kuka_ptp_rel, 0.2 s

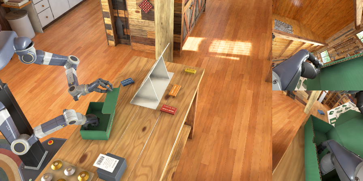R joints 25 38 -54 80 50 -71 -33, 521 -42 18, 1 0 -100, 48 88 0, 47, tips 16 16 125, 24 78 126, 7 78 126, -10 40 66, -22 39 60. L joints 32 55 -98 90 -52 -72 116, 637 93 222, 93 -3 -37, -37 -24 -90, 0, tips 13 -39 124, 24 -51 126, 6 -58 127, -10 -43 56, -22 -42 51. Torso joints 566. Base. Camera 1071 -938 1169, -19 73 -66, 98 18 -9

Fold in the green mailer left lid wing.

R: PTP_REL {A1 0.05, A2 -0.04, A3 -0.01, A4 0.10, A5 -0.02, A6 -0.04, A7 0.01}
R: GRIP(53.1)
L: PTP_REL {A1 -2.42, A2 -1.16, A3 0.28, A4 -6.21, A5 -4.20, A6 0.21, A7 5.86}
L: GRIP(0.0)
